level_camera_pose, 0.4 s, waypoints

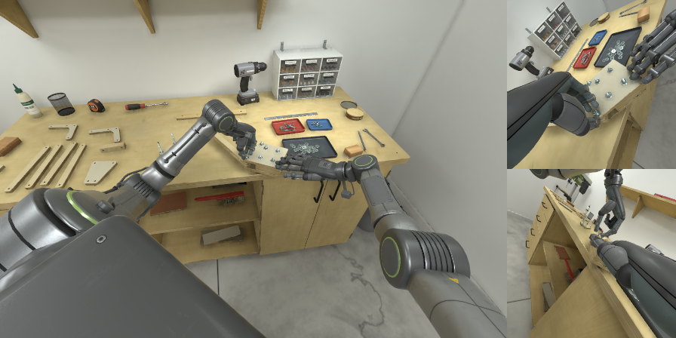R 176 634 565, -33 92 20, -80 -38 46, 27, tips 66 123 89, 30 164 123, 5 173 131, -20 166 123, -47 145 104. L -29 560 661, 0 100 0, -51 0 -86, 17, tips 18 -38 148, 29 -73 149, 7 -73 148, -11 -48 78, -25 -47 71. Camera 1545, 0 70 72, 100 0 0
R544659391467592520420462546027t500500500i500500500m500500500r500500500l500500500 L493640415500600500449500414017t500500500i500500500m500500500r500500500l500500500

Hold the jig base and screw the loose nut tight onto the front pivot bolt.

R544660391468593519420463547013i500501499m501490508l501499500 L493641415500600500524500403017i500499499l500501500
